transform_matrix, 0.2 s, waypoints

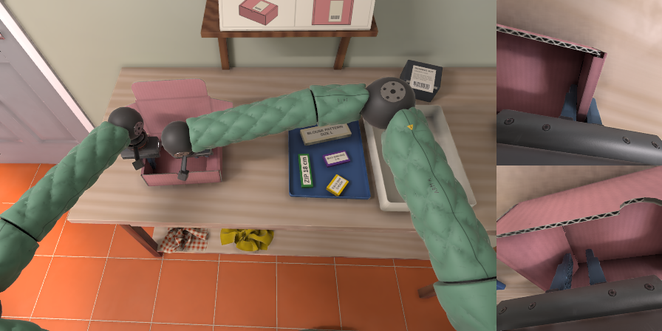R 812 147 41, 33 -20 -92, 29 95 -11, 23. L 844 311 19, 0 0 -100, 29 96 0, 9. Base. Camera 245 154 856, 50 -14 -86, -33 -94 -3
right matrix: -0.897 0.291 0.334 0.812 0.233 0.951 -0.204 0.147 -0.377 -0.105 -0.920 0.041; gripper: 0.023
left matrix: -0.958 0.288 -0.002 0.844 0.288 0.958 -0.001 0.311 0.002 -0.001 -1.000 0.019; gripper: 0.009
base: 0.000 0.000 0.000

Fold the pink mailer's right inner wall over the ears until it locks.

right matrix: -0.884 0.287 0.370 0.812 0.208 0.948 -0.239 0.133 -0.419 -0.134 -0.898 0.029; gripper: 0.000
left matrix: -0.956 0.294 -0.002 0.844 0.294 0.956 0.001 0.311 0.002 0.001 -1.000 0.019; gripper: 0.006
